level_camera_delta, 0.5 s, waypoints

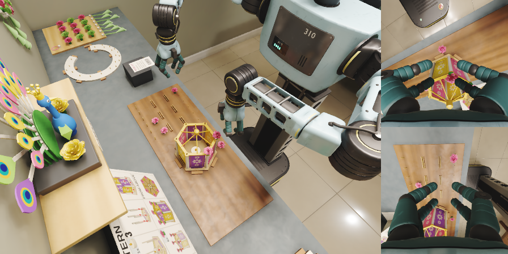R -83 579 668, 0 100 0, 85 0 53, 25, tips 19 -20 131, 19 21 131, -19 21 131, -19 -21 131. L 133 616 417, 0 100 -1, 10 -1 -100, 37, tips 19 27 111, 19 -27 111, -19 -26 111, -19 26 111. Base. Camera 789, 0 83 56, 100 0 0

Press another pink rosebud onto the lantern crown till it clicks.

R500500500500500500501t500500500i500500500m500501500r500499500 L511596511501487500500t500500500i500500500m500500500r500500500
